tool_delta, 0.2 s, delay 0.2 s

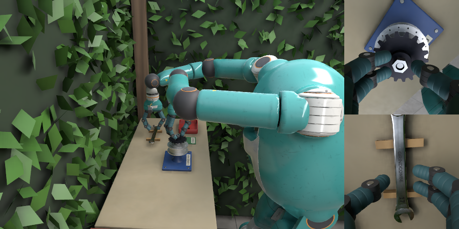R -97 595 1268, 0 100 -1, -100 0 7, 28, tips 0 -23 145, 12 22 147, -12 22 147. L 20 519 1036, -1 100 -2, 86 2 50, 24, tips 0 20 145, 12 -21 146, -12 -20 147. Base. Camera 652, 0 39 92, 100 1 0

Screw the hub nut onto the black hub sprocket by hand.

R500500500500500500501t500499500i500500500m500500500 L501499500499499393499t500500500i500501500m500500500 B500500500
